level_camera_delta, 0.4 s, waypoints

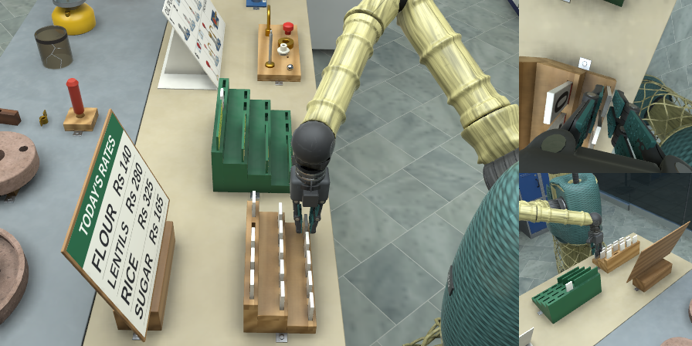R 124 954 866, 1 100 0, 100 -1 -1, 18. Camera 1027, 1 68 73, 100 -2 0

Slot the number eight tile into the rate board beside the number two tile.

R501504500500500500499
